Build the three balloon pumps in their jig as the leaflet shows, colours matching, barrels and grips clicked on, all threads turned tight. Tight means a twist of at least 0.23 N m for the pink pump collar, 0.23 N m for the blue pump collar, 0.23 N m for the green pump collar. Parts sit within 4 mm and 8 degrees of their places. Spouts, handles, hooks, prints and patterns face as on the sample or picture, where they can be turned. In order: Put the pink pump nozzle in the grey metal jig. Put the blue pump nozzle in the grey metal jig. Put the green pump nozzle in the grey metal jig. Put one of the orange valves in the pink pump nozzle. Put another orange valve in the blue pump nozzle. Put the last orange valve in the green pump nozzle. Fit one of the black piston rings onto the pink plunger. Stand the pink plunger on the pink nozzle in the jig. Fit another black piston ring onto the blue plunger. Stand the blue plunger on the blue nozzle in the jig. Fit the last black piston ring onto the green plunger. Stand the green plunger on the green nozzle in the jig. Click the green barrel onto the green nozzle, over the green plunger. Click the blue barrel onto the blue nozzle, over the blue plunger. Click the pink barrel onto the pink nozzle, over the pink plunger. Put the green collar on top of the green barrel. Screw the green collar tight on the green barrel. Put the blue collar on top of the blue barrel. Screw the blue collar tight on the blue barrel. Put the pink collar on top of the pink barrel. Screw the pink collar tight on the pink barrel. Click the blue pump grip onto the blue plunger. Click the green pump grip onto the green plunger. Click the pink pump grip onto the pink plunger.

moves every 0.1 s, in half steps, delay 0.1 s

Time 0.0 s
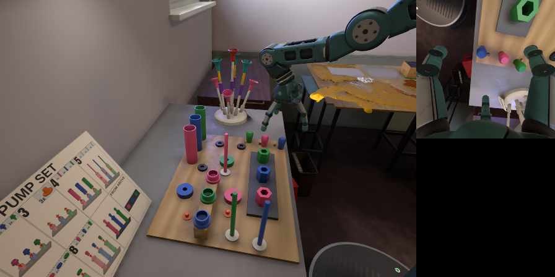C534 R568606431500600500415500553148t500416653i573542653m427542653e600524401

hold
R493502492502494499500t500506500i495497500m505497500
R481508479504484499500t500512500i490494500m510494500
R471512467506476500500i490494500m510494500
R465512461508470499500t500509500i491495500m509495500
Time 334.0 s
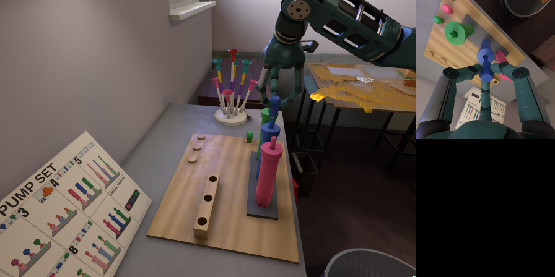C534 R543561381500600501495501400022t500484652i517510652m481511652e604526355

R503512503i470485480m530485480
R503514501i470485480m530485480
R501514502i470485480m530485480
R500514500i470485480m530485480
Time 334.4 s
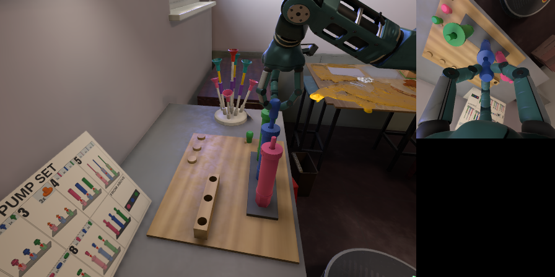C534 R544563382500600500495500400022t500484652i517510652m481511652e605526356

R500512500i470485480m530485480
R500508500i470485480m530485480
R500504500i470485480m530485480
Ri470485480m530485480
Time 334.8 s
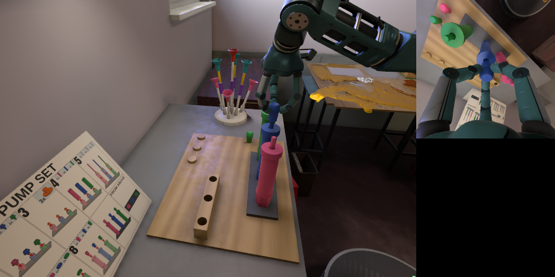C534 R544566382500600500495500400022t500484652i517510652m481511652e606527356

Ri470485480m530485480
Ri470485480m530485480
Ri470485480m530485480
R500508500i470485480m530485480
R500524500i470486480m530485480
R502530499i470486480m530485480
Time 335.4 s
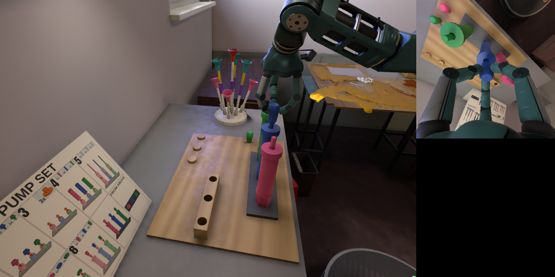C534 R544567382500600500495500400022t500484652i517510652m481511652e606527356

R502526499i470486480m530485480
R502530499t500525485i467484476m534483476
R500534500t500528481i465480472m535480473
R500536500t500531479i462478468m538478470
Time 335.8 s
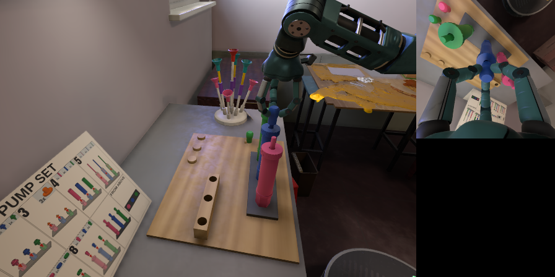C534 R544569382498600500495500400021t500484651i517510651m481511651e606527356

hold
R502526499
R501510497t500530480
R499504498
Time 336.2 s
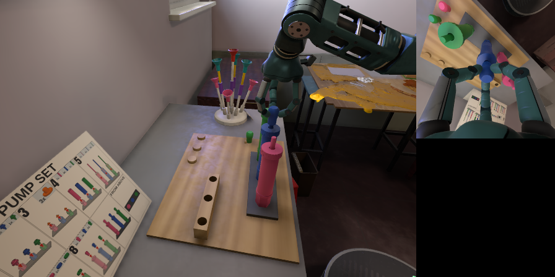C534 R544569382498600500495500400021t500484651i517510651m481511651e607528356

R498504501
hold
hold
R502502499t500524486i470482479m530482480
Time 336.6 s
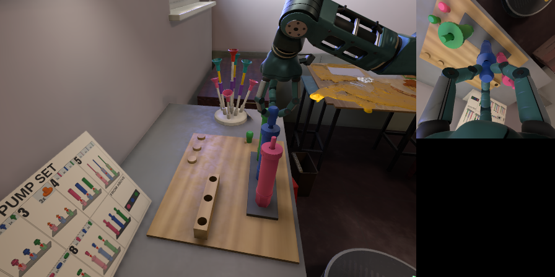C534 R543569382499600500495500400021t500484651i517510651m481511651e606528356

Rt500509496i488493495m512493495
Rt500499500i499500500m500500501
R500500500t500499500i501500500m499500500
R500490500t500499499i501501499m499501499
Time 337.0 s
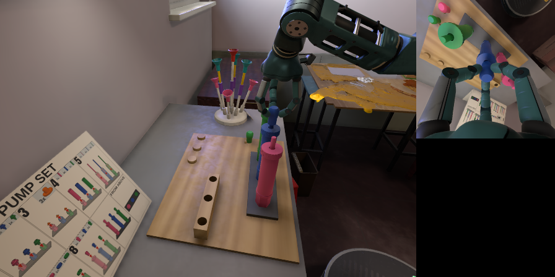C534 R544569382499600500495500400023t500483652i518510652m480511652e606528356

R500476500t500499499i501501499m499501499
R500456500501502502500t500493500i504502500m496502500
R505448503501506504500t500484500i511506500m489506500
R519458515503512510500t500486501i509505501m491505501
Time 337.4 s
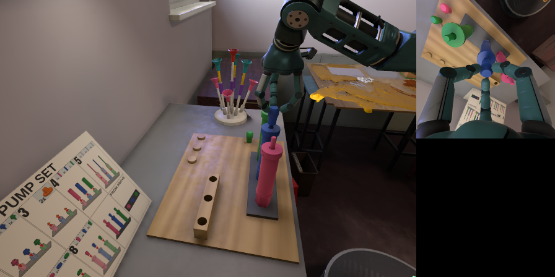C534 R544563382499600500495500400029t500480651i520511651m478513651e605527356

R536474528506518513500t500492501m495503501
R547492536505522515500t500498501
R545504536505522515500i501501500
R532512528504516511500
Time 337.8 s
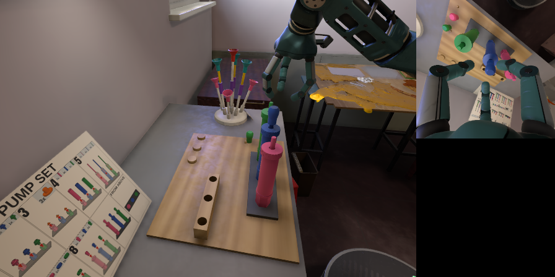C534 R550557387490599504482502402051t500467652i528516652m470517653e610531357

R517516514502510508500
R506512505
hold
hold
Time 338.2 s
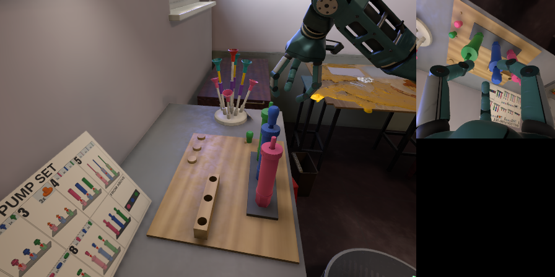C534 R554560391484598506474502404051t500467652i529517652m470517653e616535358

hold
B501500500
B507500500
B520500500
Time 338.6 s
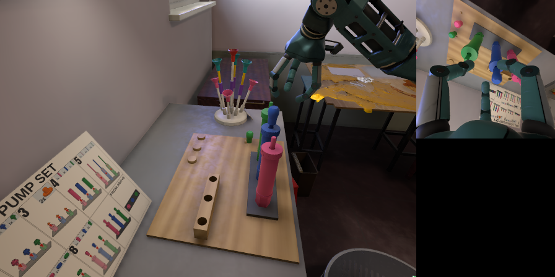C534 R554560391484598506474502404051t500467652i529517652m470517653e615535359

B534500500
B546500500
B554500500
B560500500
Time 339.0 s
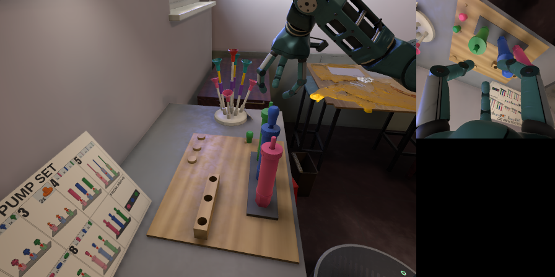C534 R544559397483598507474502404051t500467652i529517652m470517653e604535365

B561500500
B559500500
B554500500
B545500500
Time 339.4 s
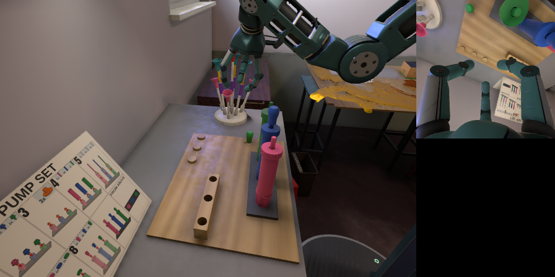C534 R521560412484599506474502404051t500467652i529517652m470517653e582535379

B534500500
B520500500
hold
hold
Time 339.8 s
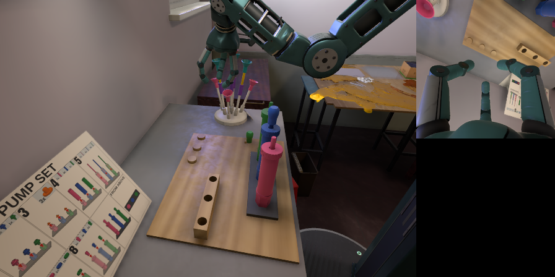C534 R507561421484599506474502404051t500467652i529517652m470517653e569535387

hold
hold
hold
hold
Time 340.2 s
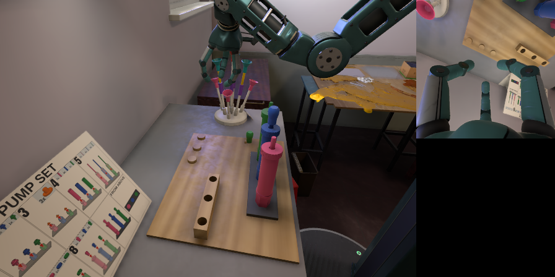C534 R509559420484598507474502404051t500467652i529517652m470517653e569535387

hold
hold
hold
R519498507502504506500
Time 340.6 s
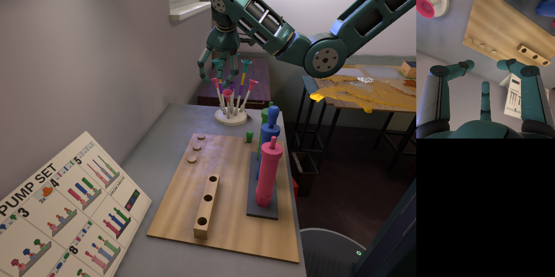C534 R508560420484599506474502404051t500467652i529517652m470517653e569535387

R535502516503510510500
R557508528505516515500
R575512537507520521500
R584526541507522521500
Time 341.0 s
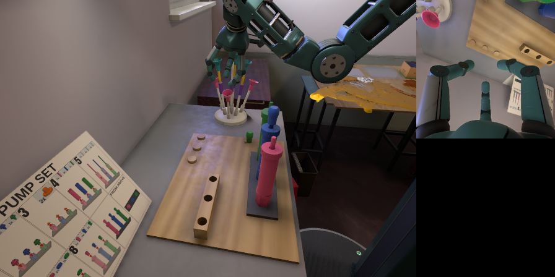C534 R515560424477597510467502406051t500467652i529517652m470517653e576540388

R584542539505524515500
R572564534500526506500
R558582530496526499500
R544594526492526496500
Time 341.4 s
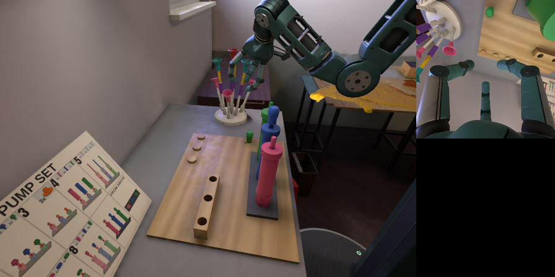C534 R532569433468593517451499413051t500467652i529517652m470517653e594549387

R534600521492526494500
R525598513489524491500
R518592509486522488500
R509584508484522482500
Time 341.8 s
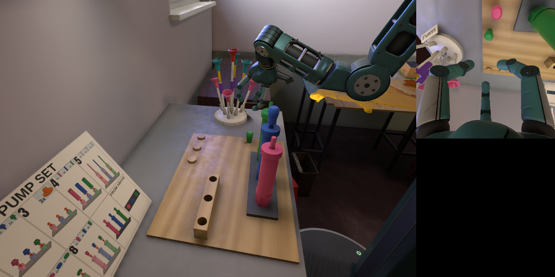C534 R540593438477596515433496426051t500467652i529517652m470517653e599550388

R502578506480520477500
R499572504480518477500
R499564503483516480500
R503548501489510487500
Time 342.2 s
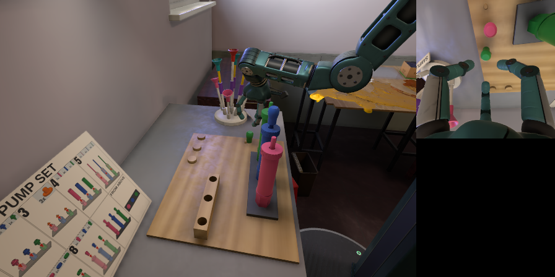C534 R541608438493600505424498435051t500467652i529517652m470517653e590546393

R502530499496504493500
R501514497
R501506497
hold
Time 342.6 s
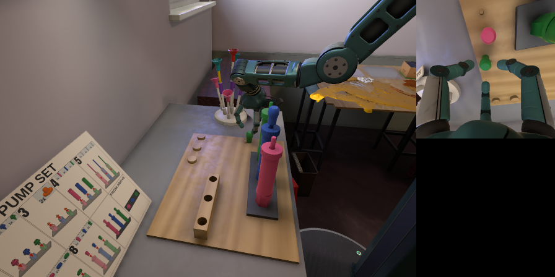C534 R541616439500600501421500439051t500467652i529517652m470517653e584543396

hold
hold
R501514502497500499500t500505500i496498500m505497500
R499528503
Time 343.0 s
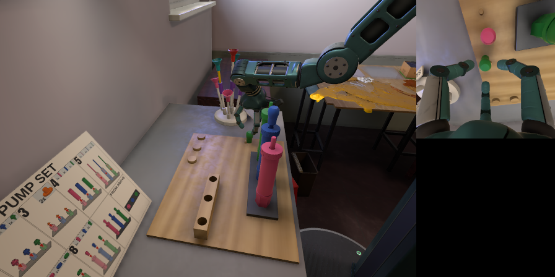C534 R542616438500600501421500439051t500467652i529517652m470517653e584543396

R499532503t500505500m505497500
R500530500t500505500i496498500m505497500
R500524500t500505500i496498500m505497500
R498514501t500505500i496498500m505497500
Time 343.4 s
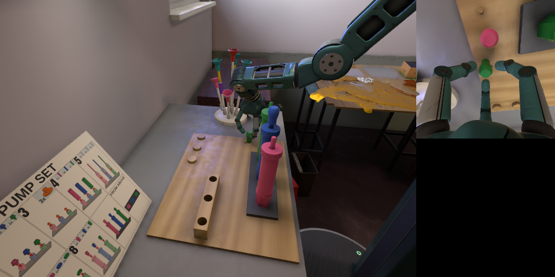C534 R542623439500600500421500439038t500473652i525514652m476514653e581540399

R499506498t500505500i496498500m505497500
Rt500505500i496498500m505497500
R500500500t500505500i496498500m505497500
Rt500500499i496498500m501500499
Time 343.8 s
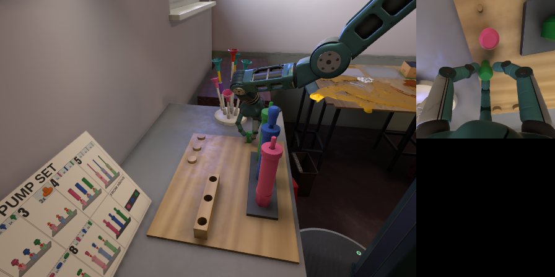C534 R541624439500600500421500439027t500479653i520512652m481511653e580540399

Rt500499500i496498500m500500499
Rt500514494i485492493m517490491
Rt500526487i473484481m531482479
Rt500526486i472484480m532481478
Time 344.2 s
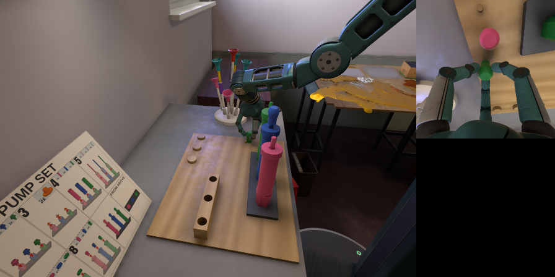C534 R541624439500600500421500439024t500480652i518510652m483510652e580540399

R500498500
R500482500m530482479
R500462500
R501436497
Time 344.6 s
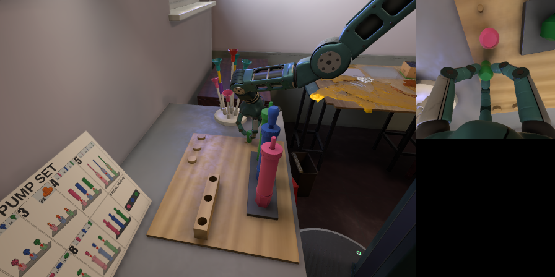C534 R541622439500600500421500439022t500481652i517510652m483510652e582541398

R501414496
R502402493t500526485i471483479m532481477
R502404493499494498500t500529483i468481475m535479473
R500428494499480498500t500531480i465479470m538478468
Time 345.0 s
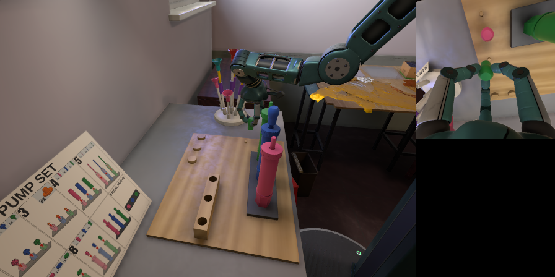C534 R542603438500600500421500439022t500481652i517510652m483510652e586544395

R501454496499468498500t500533479i463479469m539477467
R501466496500464500500m539477467
R501468496500462500500i463479469m539477467
R502468493500462500500
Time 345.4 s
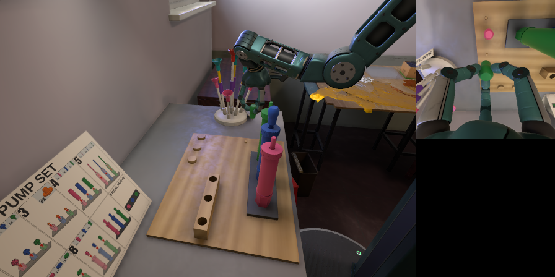C534 R542594437500600500434500425022t500481652i517510651m484510652e588545393

R502468493500462500500t500528483i468481475m534479474
R500468494500462500500t500524487i473484481m529482480
R500470494500462500500m529482480
R501470491500462500500m529482480
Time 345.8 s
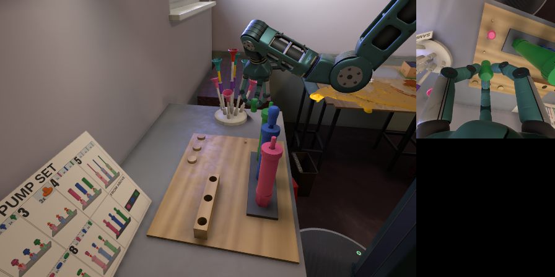C534 R542586435500600500462500407022t500481652i517510652m483510652e592548391

R501470491498462501500
R501470491498462501500m529482480
R501468491500464500500m529482480
R503470489500464500500m529482480
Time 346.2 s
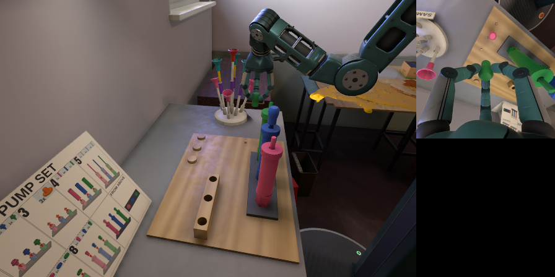C534 R542579433500600499490499401022t500481652i517510652m483510652e594549389

R502472487500462500500m529482480
R502472487500462500500m529482480
R502470485500462500500m529481480
R503472484500464500500m529481480
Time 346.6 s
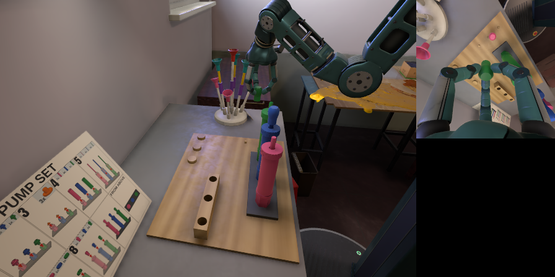C534 R543573431500600500515500401022t500481652i517510652m483510652e596549388

R503474484498462501500m529481480
R503474482498462501500m529481479
R504474480500464500500m529481479
R504476478500466500500i472484480m529481479
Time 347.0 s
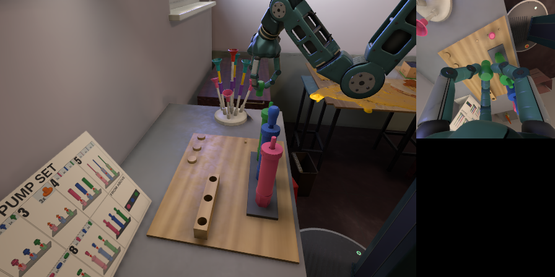C534 R543567427500600500542499409022t500481652i517510652m483510652e598550388

R506478471500472500500m529481480
R509472449498482501500m529481480
R512468425m529481480
R512478419t500525486i471483479m531480478
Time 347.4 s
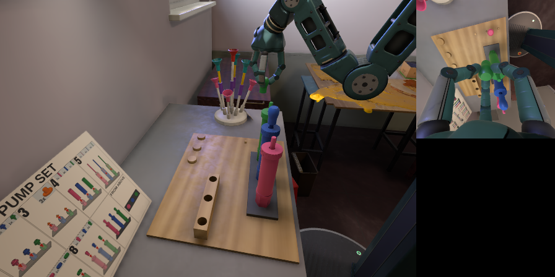C534 R545562420500600500560500420022t500481652i517510652m483510652e598550386

R513494429t500528483i467481474m534478473
R507506456i468481475m533479474
R503510484t500525486i471483479m530481478
R500510500t500524487i472484480m529481480
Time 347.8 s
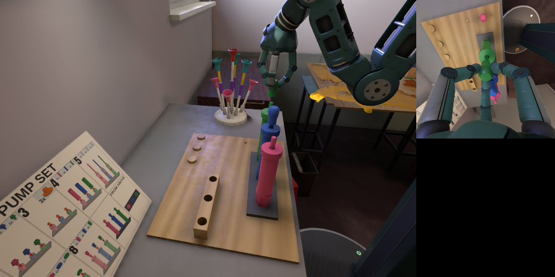C534 R548559405500600500560500420022t500481652i517510652m483510652e601551381

Rm529481480
Rm529481480
R499500498m529481480
Rm529481480
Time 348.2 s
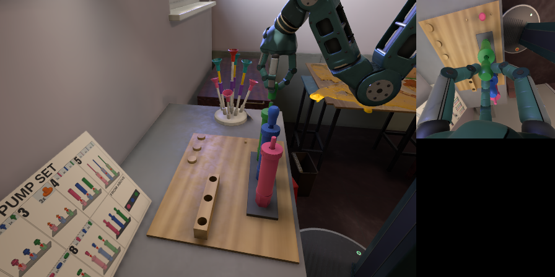C534 R548561406500600499560499420022t500481652i517510652m483510652e602552381

Rm529481480
Rm529481480
R500506500m529481480
R501512497501500502500m528481480
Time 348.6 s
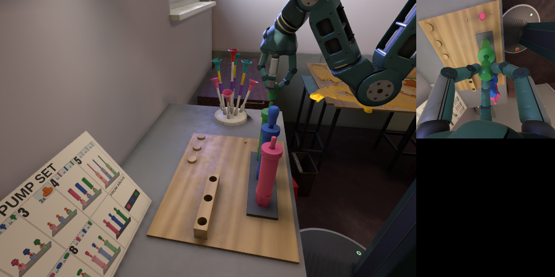C534 R548561405500600499560499420022t500481652i517510652m483510652e602552381

R501514497m528481480
R501514497m528481480
R500514500m528480480
R500514500m528480480
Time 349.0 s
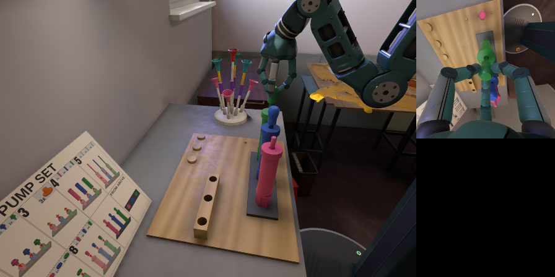C534 R548564405499600500560500420022t500481652i517510652m483510652e605552380

R500510500m528480480
R500504500m528480480
R500502500m528480480
Rm528480480
